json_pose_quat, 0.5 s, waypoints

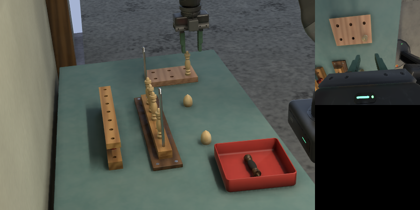R 458 -280 137, 0 -6 -100, -99 -10 0, 44. Base. Camera 620 1335 736, -2 -90 -44, -100 5 -6
{"arm": {"position": [0.458, -0.280, 0.137], "rotation": [0.021, 0.742, -0.670, 0.021], "gripper": 0.044}, "base": [0.000, 0.000, 0.000]}

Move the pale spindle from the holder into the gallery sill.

{"arm": {"position": [0.468, -0.335, 0.140], "rotation": [-0.001, 0.742, -0.670, -0.002]}}
